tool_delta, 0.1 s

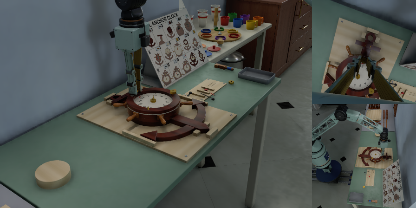R -90 564 1229, 0 100 0, 44 0 90, 22. Base. Camera 657, -1 46 89, 100 1 0

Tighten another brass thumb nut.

R499499500500500500515
